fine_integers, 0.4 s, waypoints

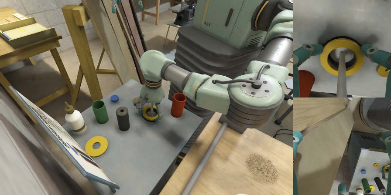R 359 -363 305, 0 0 -100, 0 100 0, 142, tips 0 -82 147, 71 41 147, -71 41 147. L 450 88 19, -1 0 -100, 87 -50 -1, 75, tips 0 46 146, 40 -23 146, -40 -23 146. Base. Camera 677 446 523, -35 -62 -71, -88 48 1
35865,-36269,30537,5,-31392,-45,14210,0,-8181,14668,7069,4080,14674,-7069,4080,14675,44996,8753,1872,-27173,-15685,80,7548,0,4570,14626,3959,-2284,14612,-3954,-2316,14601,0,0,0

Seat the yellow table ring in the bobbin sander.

35909,-36298,30501,4,-31404,-30,14210,0,-8180,14669,7068,4079,14675,-7068,4079,14675,44919,8811,1243,-27063,-15612,139,7272,0,4455,14647,3959,-2286,14703,-3941,-2342,14700,-42,-15,1
